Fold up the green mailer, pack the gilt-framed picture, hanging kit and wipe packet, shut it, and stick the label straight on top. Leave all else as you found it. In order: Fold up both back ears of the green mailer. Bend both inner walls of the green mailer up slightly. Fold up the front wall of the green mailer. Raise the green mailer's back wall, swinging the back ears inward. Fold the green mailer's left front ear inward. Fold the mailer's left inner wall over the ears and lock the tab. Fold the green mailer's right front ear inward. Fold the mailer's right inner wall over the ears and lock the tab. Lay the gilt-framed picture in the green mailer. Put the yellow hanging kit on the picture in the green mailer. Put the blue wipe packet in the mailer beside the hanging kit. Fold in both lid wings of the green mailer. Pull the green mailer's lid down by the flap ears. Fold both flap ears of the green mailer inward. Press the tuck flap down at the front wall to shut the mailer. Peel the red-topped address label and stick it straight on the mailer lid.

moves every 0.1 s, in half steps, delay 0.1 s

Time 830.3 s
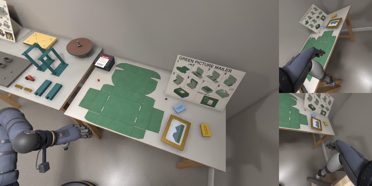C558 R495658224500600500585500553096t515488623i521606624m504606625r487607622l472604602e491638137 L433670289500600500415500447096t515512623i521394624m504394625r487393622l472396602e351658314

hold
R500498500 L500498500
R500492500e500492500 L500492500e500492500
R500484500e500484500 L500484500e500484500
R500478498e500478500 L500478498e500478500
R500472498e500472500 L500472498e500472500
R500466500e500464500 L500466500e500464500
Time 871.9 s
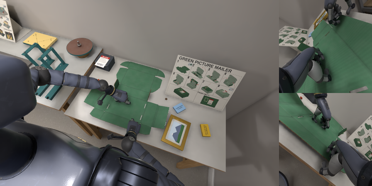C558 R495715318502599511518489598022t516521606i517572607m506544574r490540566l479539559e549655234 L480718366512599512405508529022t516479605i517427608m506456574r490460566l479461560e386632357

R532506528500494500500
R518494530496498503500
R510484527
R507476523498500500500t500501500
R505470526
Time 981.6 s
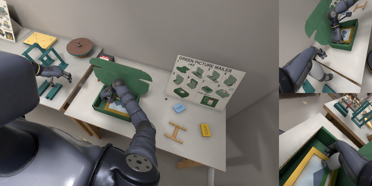C558 R455712365510599493403511522014t514533623i518562626m504562625r488560622l472558609e513657298 L395663368500600499414500448064t515493625i523414625m506414625r490460566l478461560e316581315

hold
R506500499t501534485i499478491m500490495r500494498
R510500497t500513497i499493498m500497499r500498499l500501500
Rt500499500i499501500m500501500r500501500l500502500
Rt500498500i500503500m500503500r500503500l500504500
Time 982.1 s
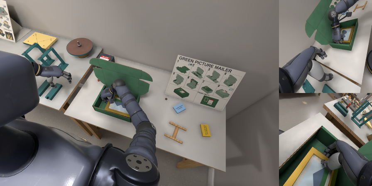C558 R455712365509599493403510522015t515531625i520562626m504561626r488560621l473556609e514657297 L395663368500600499414500448064t515493625i523414625m506414625r490460566l478461560e316581315

Rt500498499i500503500m500504500r500504500l500504500
R500496500500502498500t500497499i500504499m500504499r500505500l500505500
R499480496503510490500t500494499i500506499m500506499r500507500l499511500
R505466491504518481500t500495500i501504499m500504499l500511500
R526472484502514486500t500498501m500503500
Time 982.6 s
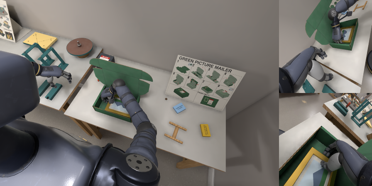C558 R456711364512599493404513525025t514527624i520567625m504567625r488566622l472563609e514657297 L396663368500600499414500448064t515493625i523414625m506414625r490460566l478461560e316581315

R548490480501506494500
R544514484
R523528493
R496520503
R479508507m500501501
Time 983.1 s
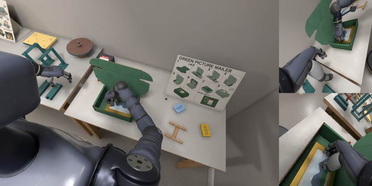C558 R464710361518598494407519532029t514525624i521569625m504568625r488569622l473571609e521658293 L396663367500600500414500448064t515493625i523414625m506414625r490460566l478461560e316581315

R469506510i500502501
R469506510m500505502
R481506507i500504501m500506502r499500500
Ri500504501m500507502
R498506498i500505501m500508503
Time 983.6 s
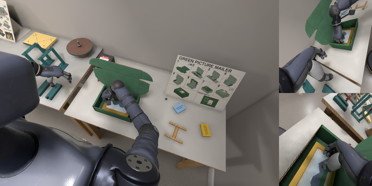C558 R458710363518598494407519532026t514525625i521567625m504565624r488569621l473571609e516658295 L396663367500600500414500448064t515493625i523414625m506414625r490460566l478461560e316581315

R498506498m500508503
Ri500504501
Rm500508502
R500500498t501497500i500507501m500512502r500504500l500504500
R513466490t501488500i500516500m500521501r500512500l500510500
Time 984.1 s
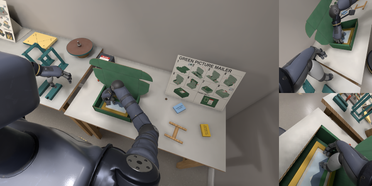C558 R458710363517598495407518532029t514525625i521569626m504568625r487569621l473571609e516658295 L396663367500600500414500448064t515493625i523414625m506414625r490460566l478461560e316581315

R526426482498498498500t500480500i500522499m500528500r500518500l500517500
R530402482t500475500i500522499m500524498r501522500l500519498
R530400480500500500500t500474498i500518499m500519499r501522500l500519494
R543412476500506502500i500511499r500519500l500513494
R565432469500514502500i500507498m500504500l500508496
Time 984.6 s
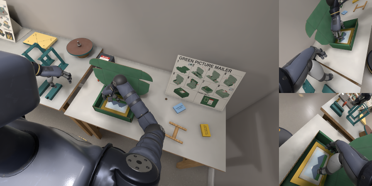C558 R464692359518598495407519531089t515497625i521599625m504602625r488596622l472595607e524655295 L396663367500600499414500448064t515493625i523414625m506414625r490460566l478461560e316581315

R584460467500522502500i500504499l499507497
R596484465502528502500
R602498464502528502500
R602502466502528502500
R602504466502530502500i500499500
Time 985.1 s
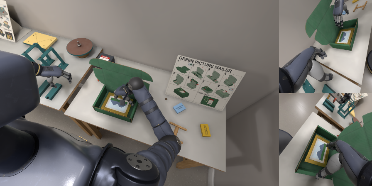C558 R486682350515599494415516550096t515488623i521607624m504606625r487607622l472602603e541655281 L396663368500600499414500448064t515493625i523414625m506414625r490460566l478461560e316581315

R600506467504530501500e549492413
R602506466504528501500e543488414
R602506466502528502500
R602506466502528502500
R600506467504528501500
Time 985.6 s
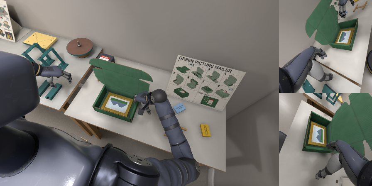C558 R513683341510599493431512571096t515488623i521605624m504606625r487607622l472603603e555652258 L396663367500600499414500448064t515493625i523414625m506414625r490460566l478461560e316581315

R600506467504530503500
R600506467503528504500
R603504468502526502500
R603504472502526502500e517466443
R604506476502524502500e510470452
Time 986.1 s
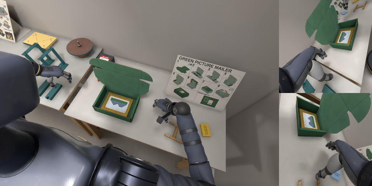C558 R540685333506600495451508587096t515488623i521605624m504606625r487607622l472603603e563641238 L396663367500600499414500448064t515493625i523414625m506414625r490460566l478461560e316581315

R604506478502522502500e509472462
R606506478502522500500
R604506478502522500500
R604506478502522502500
R604506478502522502500
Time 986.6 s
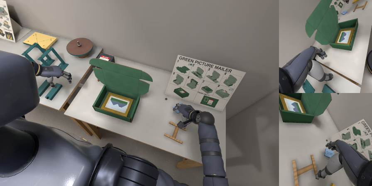C558 R568686326503600496471505596096t515488623i521605624m504606625r487607622l472603603e566634228 L396663368500600499414500448064t515493625i523414625m506414625r490460566l478461560e316581315

R604506478502522502500
R604504478502522500500
R604504478502522500500
R602510478504522501500
R594528481504520501500
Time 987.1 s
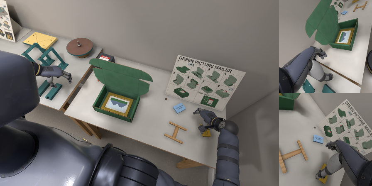C558 R596687321501600498491502600096t515488623i521605624m504606625r487607622l472603603e567632227 L396663368500600500414500448064t515493625i523414625m506414625r490460566l478461560e316581315

R581550483502516500500
R549578489500510500500
R518590498
R500564500
R498522500
